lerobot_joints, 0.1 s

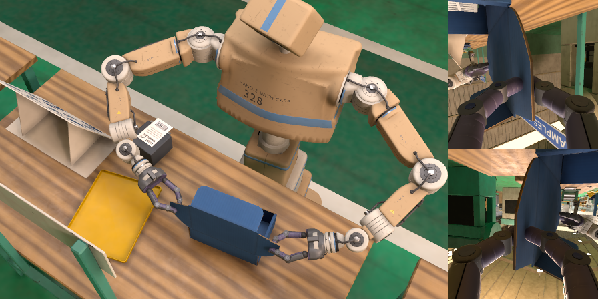R joints 79 55 -105 93 4 26 -17, 508 -155 1024, 38 89 -26, -92 40 0, 1, tips 0 -9 147, 0 9 147. L joints 74 56 -96 90 -3 31 -21, 510 170 1024, 36 -90 -26, 93 37 0, 0, tips 0 9 147, 0 -7 147. Torso joints 529. Base. Camera 1107 272 2333, -53 -23 -81, -40 92 0
{"right_j1.pos": 79.1, "right_j2.pos": 54.8, "right_j3.pos": -105.1, "right_j4.pos": 92.9, "right_j5.pos": 3.9, "right_j6.pos": 25.5, "right_j7.pos": -16.7, "right_grip.pos": 1, "right_thumb_x.pos": 0.0, "right_thumb_y.pos": -9.0, "right_thumb_z.pos": 146.9, "right_index_x.pos": 0.0, "right_index_y.pos": 8.6, "right_index_z.pos": 147.3, "left_j1.pos": 74.4, "left_j2.pos": 55.9, "left_j3.pos": -96.2, "left_j4.pos": 89.7, "left_j5.pos": -3.4, "left_j6.pos": 30.6, "left_j7.pos": -20.7, "left_grip.pos": 0, "left_thumb_x.pos": 0.0, "left_thumb_y.pos": 9.1, "left_thumb_z.pos": 146.9, "left_index_x.pos": 0.0, "left_index_y.pos": -7.1, "left_index_z.pos": 147.1, "t1.pos": 529.1, "forward.pos": 0.0, "left.pos": 0.0, "turn_left.pos": 0.0}

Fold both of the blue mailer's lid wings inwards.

{"right_j1.pos": 74.5, "right_j2.pos": 59.4, "right_j3.pos": -104.7, "right_j4.pos": 112.0, "right_j5.pos": 10.2, "right_j6.pos": -4.2, "right_j7.pos": -18.3, "right_grip.pos": 0, "right_thumb_x.pos": 0.0, "right_thumb_y.pos": 14.3, "right_thumb_z.pos": 132.8, "right_index_x.pos": 0.0, "right_index_y.pos": -22.7, "right_index_z.pos": 126.5, "left_j1.pos": 67.5, "left_j2.pos": 62.1, "left_j3.pos": -94.1, "left_j4.pos": 111.1, "left_j5.pos": 4.4, "left_j6.pos": -0.4, "left_j7.pos": -19.8, "left_grip.pos": 0, "left_thumb_x.pos": 0.0, "left_thumb_y.pos": -15.5, "left_thumb_z.pos": 131.3, "left_index_x.pos": 0.0, "left_index_y.pos": 27.5, "left_index_z.pos": 123.0, "t1.pos": 529.1, "forward.pos": 0.0, "left.pos": 0.0, "turn_left.pos": 0.0}
